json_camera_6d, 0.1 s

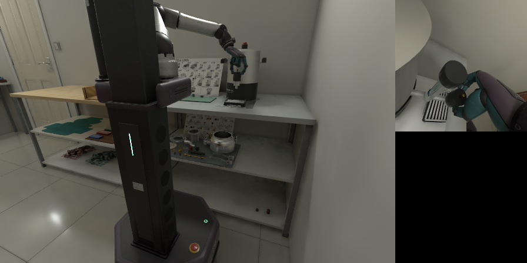R 224 -335 1034, 0 93 38, 78 23 -58, 43, tips 14 18 124, 24 75 125, 6 76 125, -10 41 59, -22 40 53. Base. Camera 1044, -2 -93 -37
{"arm": {"position": [0.224, -0.335, 1.034], "rotation": [0.623, -0.295, 0.725, 0.782, 0.232, -0.578], "gripper": 0.043, "thumb": [0.014, 0.018, 0.124], "index": [0.024, 0.075, 0.125], "middle": [0.006, 0.076, 0.125], "ring": [-0.010, 0.041, 0.059], "little": [-0.022, 0.040, 0.053]}, "base": [0.000, 0.000, 0.000]}

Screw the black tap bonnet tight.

{"arm": {"position": [0.224, -0.335, 1.033], "rotation": [0.065, -0.371, 0.926, 0.998, 0.016, -0.064], "gripper": 0.044, "thumb": [0.015, 0.017, 0.124], "index": [0.024, 0.076, 0.125], "middle": [0.006, 0.075, 0.125], "ring": [-0.010, 0.040, 0.063], "little": [-0.021, 0.039, 0.058]}, "base": [0.000, 0.000, 0.000]}
